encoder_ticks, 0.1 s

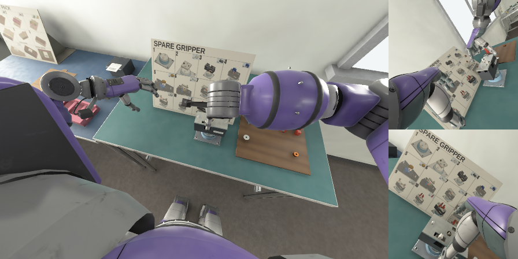R joints 86 22 -96 122 36 -92 102, 379 30 998, -2 4 -100, 100 1 -2, 72, tips 16 -12 123, 15 106 124, 6 44 74, -10 40 66. L joints -12 47 25 126 83 -58 -32, 355 274 1027, 26 -23 -94, -71 61 -35, 74, tips 15 -2 125, 21 -91 126, 4 -92 125, -13 -92 122. Torso joints 524. Base. Head 15 61. Camera 85 17 1402, 47 13 -87, 26 -97 0
3026,2295,951,3434,2459,997,3205,72,16,-12,123,15,106,124,6,44,74,-10,40,66,1909,2584,2332,3484,2995,1392,1678,74,15,-2,125,21,-91,126,4,-92,125,-13,-92,122,524,0,0,2048,2218,2743

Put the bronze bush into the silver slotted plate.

3041,2347,938,3486,2436,1015,3171,55,16,2,125,15,94,125,6,43,74,-10,40,65,1909,2584,2331,3487,2993,1393,1681,74,15,-2,125,21,-92,126,4,-92,125,-13,-92,122,524,0,0,2048,2218,2742
